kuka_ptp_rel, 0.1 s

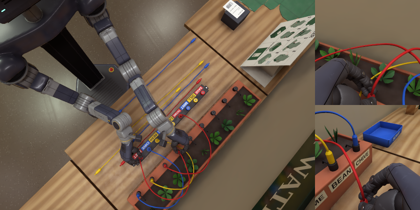R joints -23 49 5 69 -42 -83 97, 686 -122 942, 58 17 -79, 28 -96 0, 3, tips 16 38 124, 23 54 125, 9 58 126, -10 40 62, -21 39 55. L joints -13 73 -7 35 -12 -60 75, 798 38 999, 41 -45 -80, -74 -67 0, 4, tips 16 -38 124, 24 -55 125, 8 -59 126, -10 -40 63, -21 -40 57. Torso joints 533. Base. Camera 690 -20 1932, -13 16 -98, 71 70 2

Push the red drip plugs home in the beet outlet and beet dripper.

R: PTP_REL {A1 -0.08, A2 -0.17, A3 -0.04, A4 -0.51, A5 -0.08, A6 0.41, A7 0.52}
R: GRIP(0.3)
R: SET_thumb({thumb_x 0.9, thumb_y 3.7, thumb_z -3.6})
R: SET_index({index_x -0.4, index_y -2.2, index_z -1.5})
R: SET_middle({middle_x -0.2, middle_y -2.4, middle_z -1.5})
R: SET_ring({ring_x 0.1, ring_y -0.1, ring_z -1.2})
L: PTP_REL {A1 -0.09, A2 -0.39, A3 -0.04, A4 -0.06, A5 -0.14, A6 0.36, A7 0.27}
L: GRIP(0.0)
L: SET_thumb({thumb_x 1.2, thumb_y -3.6, thumb_z -3.5})
L: SET_index({index_x -0.3, index_y 2.2, index_z -1.6})
L: SET_middle({middle_x -0.2, middle_y 1.8, middle_z -1.5})
L: SET_ring({ring_x 0.0, ring_y 0.1, ring_z -1.3})
